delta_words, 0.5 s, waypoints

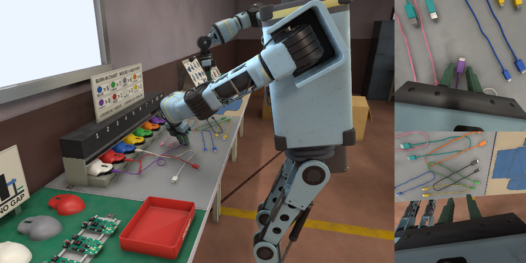R 65 284 1553, 15 99 -2, 9 0 100, 30. L -69 511 1235, 27 91 32, 77 0 -64, 29. Base. Camera 526, 0 35 94, 100 1 0

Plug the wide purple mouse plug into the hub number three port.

R right 0 L down 2 tipaway 0 close 29 B500500500
